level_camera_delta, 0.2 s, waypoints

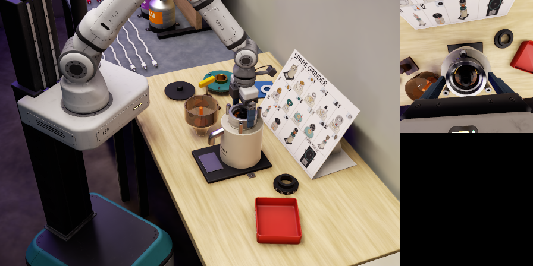R 139 1146 1458, 1 100 0, 36 0 -93, 102. Base. Camera 1343, 0 64 76, 100 0 0

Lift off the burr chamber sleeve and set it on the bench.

R500500500500500500460 B500500500
